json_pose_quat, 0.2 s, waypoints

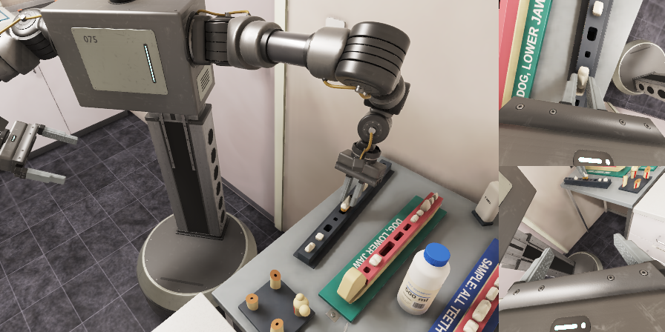R 355 -70 252, -32 79 -52, 95 28 -15, 110. L 200 591 65, 29 -17 -94, -50 -87 0, 18. Base. Camera 874 498 764, -72 -18 -66, -20 98 -5
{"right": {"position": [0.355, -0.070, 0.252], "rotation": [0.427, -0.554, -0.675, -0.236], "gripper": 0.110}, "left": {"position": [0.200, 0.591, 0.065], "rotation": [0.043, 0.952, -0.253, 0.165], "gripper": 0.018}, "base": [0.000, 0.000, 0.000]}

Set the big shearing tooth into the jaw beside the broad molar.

{"right": {"position": [0.355, -0.071, 0.252]}, "left": {"position": [0.215, 0.600, 0.092], "rotation": [0.045, 0.951, -0.259, 0.164], "gripper": 0.000}}
